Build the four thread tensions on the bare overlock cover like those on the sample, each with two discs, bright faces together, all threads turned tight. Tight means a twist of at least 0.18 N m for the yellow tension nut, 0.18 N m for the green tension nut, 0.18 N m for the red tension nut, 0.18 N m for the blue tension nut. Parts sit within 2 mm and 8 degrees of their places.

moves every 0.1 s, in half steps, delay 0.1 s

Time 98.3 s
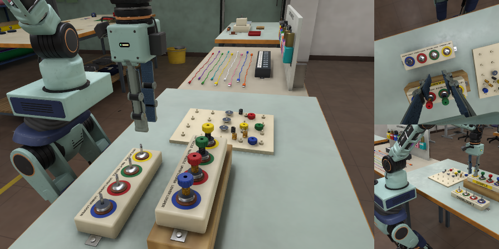C526 R481555376500600500525500597036e401463404

R567500581e547494512
R567504581e550500509
R568508583e554504509
R566514584e558508508
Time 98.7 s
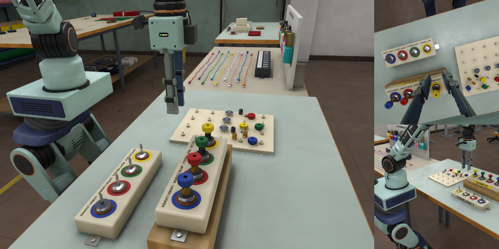C526 R496555394500600500525500597036e412462407

R566520584e560512508
R565526580e562516507
R565532580e567520508
R563540578e569524510
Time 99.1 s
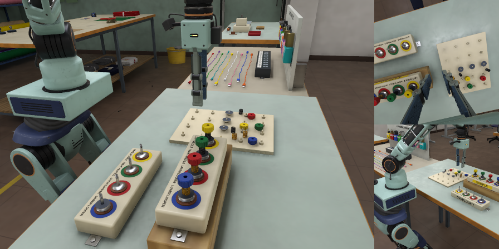C526 R510559412500600500525500597036e426464409

R558550573e569528510
R550562564e567534508
R544570555500498498500e561538510
R531570537e547536504
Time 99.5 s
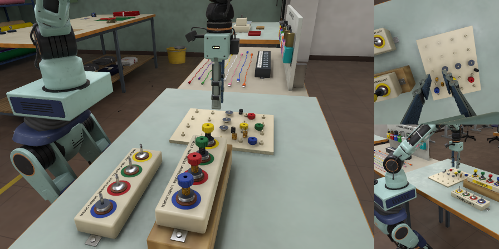C526 R523571429499600500525500597036e442471411

R518566523
R508548509
R501532504
R498516500
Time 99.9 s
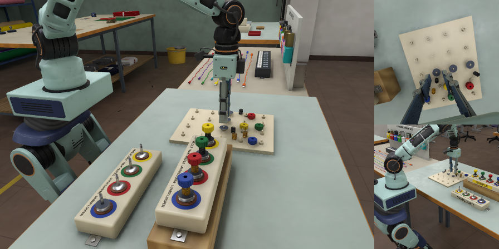C526 R528584434500600500524500597036e451478412

R500504498
hold
hold
R500508500
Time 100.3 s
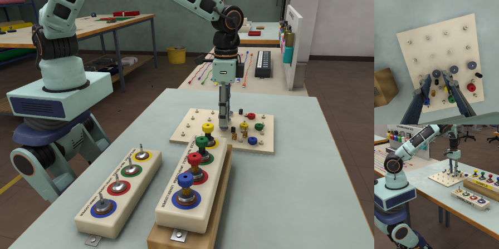C526 R527586434500600500524500597036e451479412

R502516500
R502520500
R500520500
R500514500
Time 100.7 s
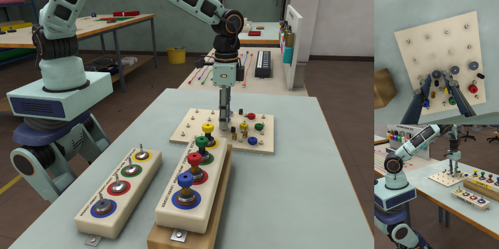C526 R528589434500600500524500597036e452480411

R500508500
R500504500
hold
hold
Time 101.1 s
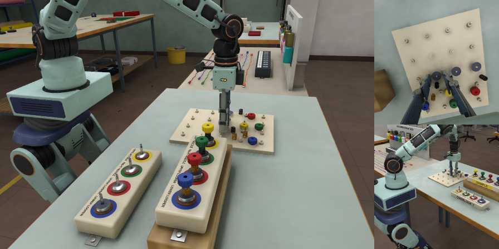C526 R528592434500600500524500597036e453481411

R500500500500500500487
hold
hold
hold
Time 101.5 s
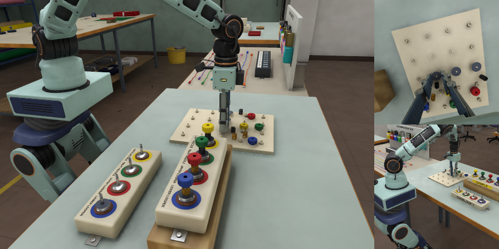C526 R528592434500600500524500597027e453481411

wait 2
R500486500
R500466498
R493442493e475476498
R485424484e463468496
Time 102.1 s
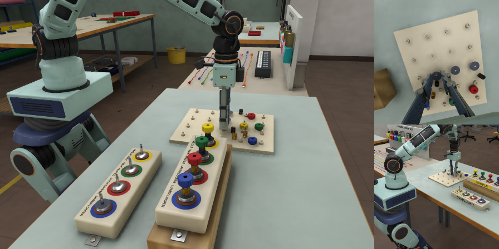C526 R528588434500600500524500597027e451479412

R472418468e449460497
R460422456e438458495
R449432444e432462492
R442442437e430466492
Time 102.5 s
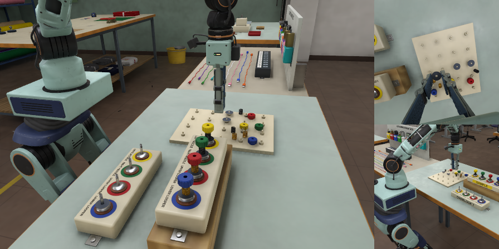C526 R523573429501600500524500597027e440470411

R439452432e430470492
R437460430e432474494
R434468428500502502500e432480494
R432474427e434484495
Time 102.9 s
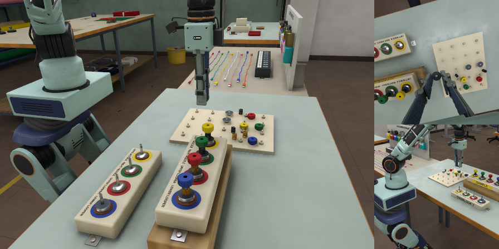C526 R509560413501600500524500597027e424463409

R432480425e438488497
R432486425e440490496
R429492423e442494496
R429498423e446500493
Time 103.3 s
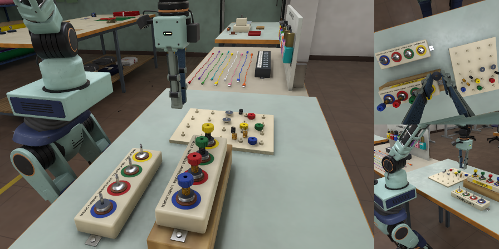C526 R494555397500600500525499597027e409460409

R431504423e450504493
R432512425e454508490
R432522425e457512485
R434532426e462516482
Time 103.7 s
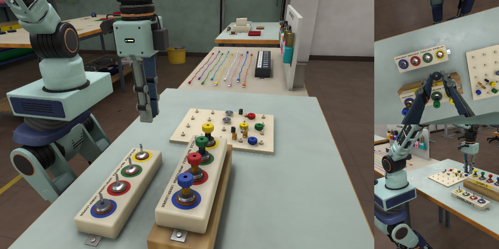C526 R478556380500600501525499597027e398461407

R444548435e469522477
R452560446e475528474
R465566462e485528474
R480562479e494524479
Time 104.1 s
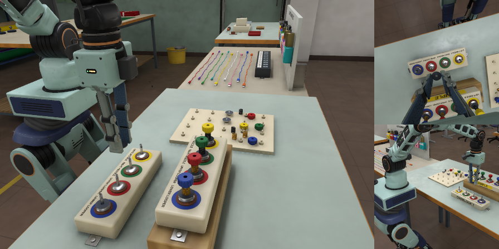C526 R465566365500600501525499597027e391466401

R493548493e501516486
R498530498e503510491
R500512500e501504496
hold
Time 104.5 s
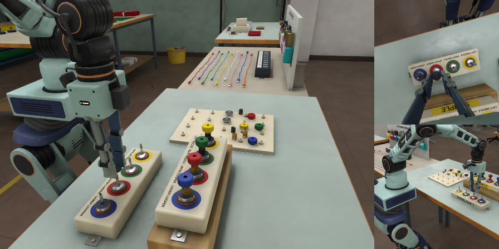C526 R463577362500600500525500597027e390471397

hold
hold
R502502500
R502504500
R502506500
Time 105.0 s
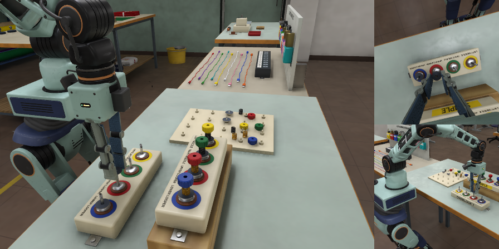C526 R463577362500600500525500597027e390471397

R500508500
R500508500
R500506500
R500506500
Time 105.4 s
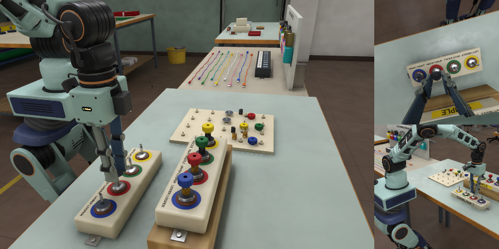C526 R463579362500600500525500597027e391472396

R500506500
R500506500
R500506500
R500508500
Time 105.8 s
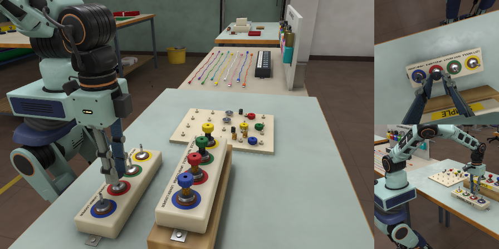C526 R463580362500600500525500597027e391472396

R500508500
R500500500
hold
hold
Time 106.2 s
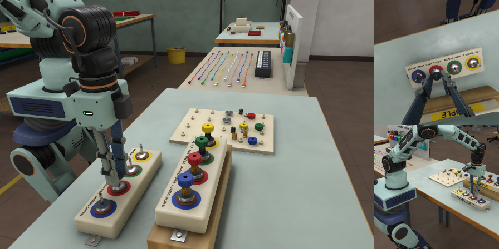C526 R463581362500600500525500597027e391472396

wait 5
R498500500
R498502500
hold
hold
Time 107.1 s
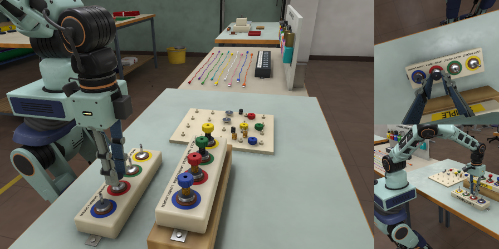C526 R463581362500600500525500597027e391472396

R500502500
R500504500
R500506500
R500508500
R500510500
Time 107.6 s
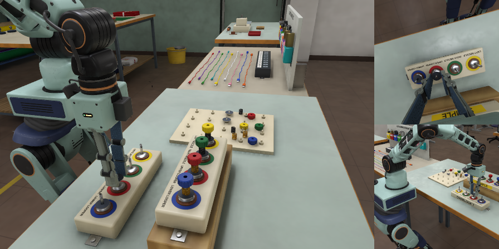C526 R463582362500600500525500597027e391472396

R500512500
R500512500
R500510500
R500508500
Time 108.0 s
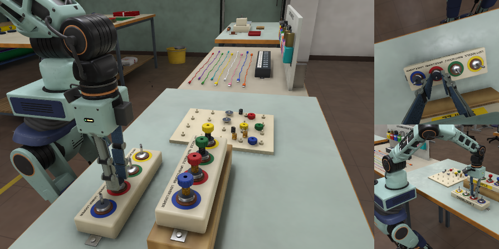C526 R463584362500600500525500597027e392473395

hold
hold
hold
R500500500500502500510
R500500500500502500509
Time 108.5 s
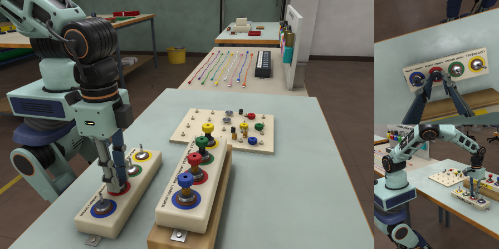C526 R463585362500600500525500597027e392474394

hold
hold
hold
hold
R500484500
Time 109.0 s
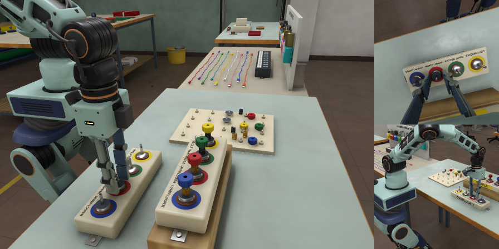C526 R463585362500600500526500597036e392474394

R500466502
R505450507
R513438514500498500500e496476523
R531444537e508476523
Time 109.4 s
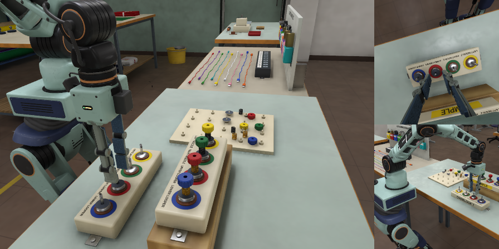C526 R463579363500600500526500597036e391470397

R549456560500498500500e525474524
R562472576e536476520
R565480582e542482517
R565488582500498500500e545488514
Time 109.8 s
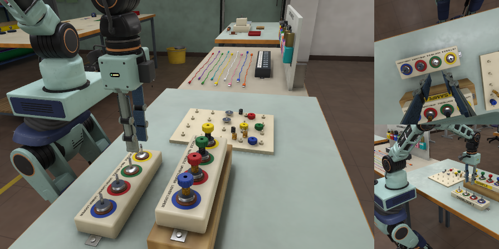C526 R475568377500600500524500597036e396465403

R568494585e549492512
R568496583502498500500
R567498581
R567502581
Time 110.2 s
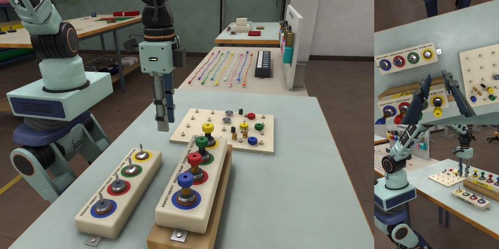C526 R489567396500600500523500597036e407463406

R568506583500498498500e560506508
R568508583e562512505
R565510582502498500500
R565512582502498500500
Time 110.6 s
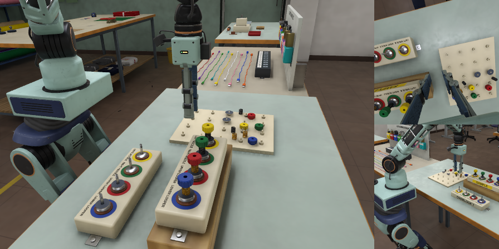C526 R504568414500600500522500598036e421464408

R565516582
R565520582500498498500e572524518
R565526580e572532518
R562532576e573534522
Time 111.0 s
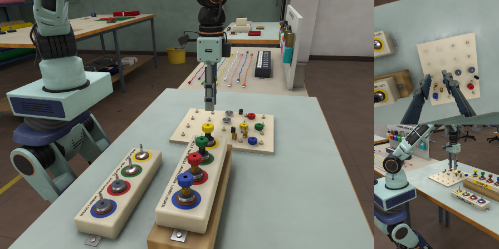C526 R517571430500600500520500598036e437468412

R560538573500498498500
R547546559
R532548541
R518540521502498498500
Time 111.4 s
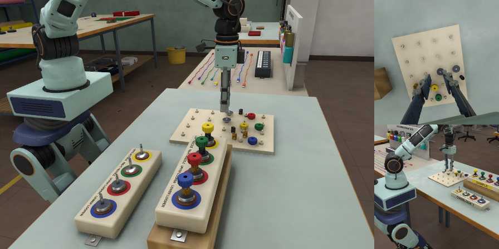C526 R530581446500600499519501598036e453476417

R505530507
R500516500
hold
hold
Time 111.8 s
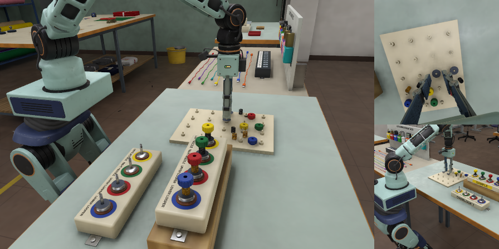C526 R531586448500600500519500598036e457479418

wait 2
R500508500
R500516500
R500520500
R500520500
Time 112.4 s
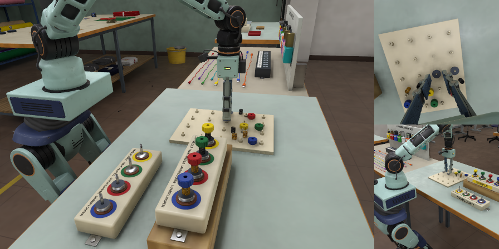C526 R531588448501600500519500598036e458480418

R500516500e507514495
R500510500
hold
hold
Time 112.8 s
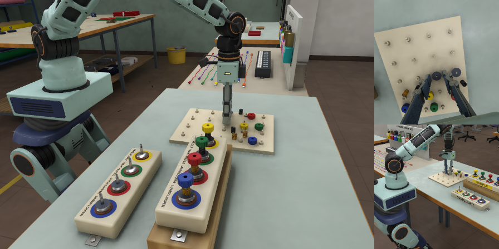C526 R531591448500600500519500598036e459482417

R500500500500500500487
hold
hold
hold
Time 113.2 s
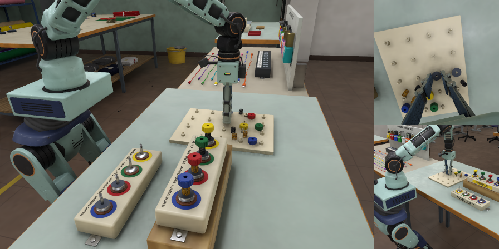C526 R531592448501600500519500598027e459482417

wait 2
R500486500
R498470498
R488450488500502500500
R475440474
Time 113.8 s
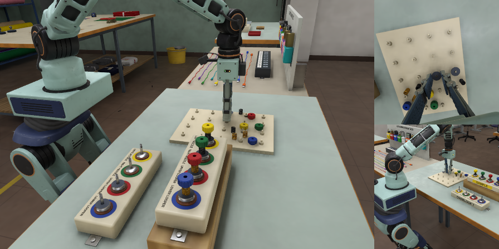C526 R531589448501600500519500598027e457480417

R460438456
R447448440500502502500e433464475
R439460432e428468472
R435468430500502502500e427468476
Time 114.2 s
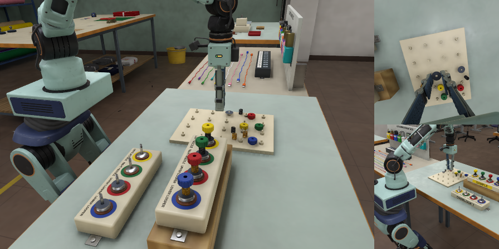C526 R523576439501600500520500598027e445471414

R434472428e426470483
R432476427500502502500e427474487
R432482427e429478488
R432486427500502502500e432482492
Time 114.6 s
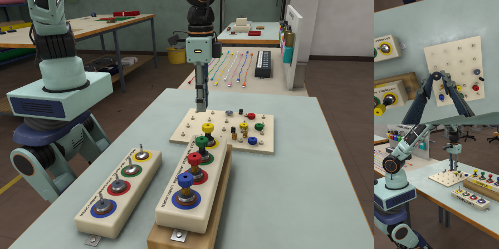C526 R508569423501600500521500598027e428464410

R432488425e432484494
R432490425498502500500e434488493
R432494427
R432498427500502502500
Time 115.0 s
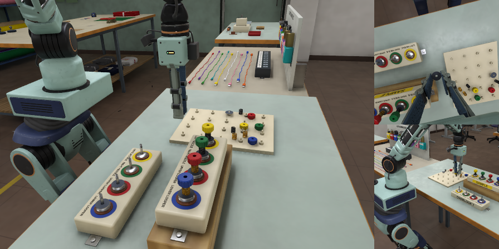C526 R493567407501600500523500597027e412461408

R432502425500502502500
R432506425e448504491
R432514427498502500500e451510488
R437522434e459512487
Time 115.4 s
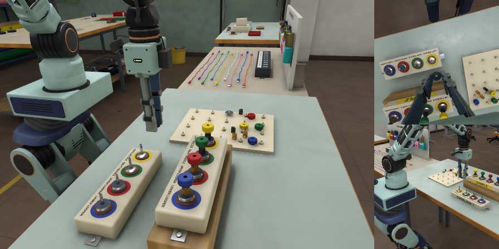C526 R480567392500600501524499597027e400461407

R450532446498502502500
R467538463
R484534478
R493524493
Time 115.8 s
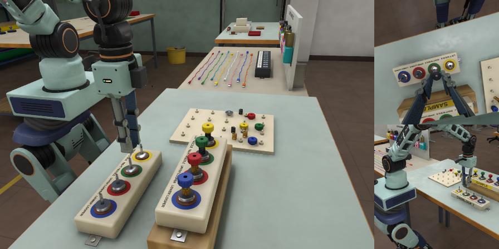C526 R468572379500600500525500597027e393464404

R498514500
hold
hold
hold
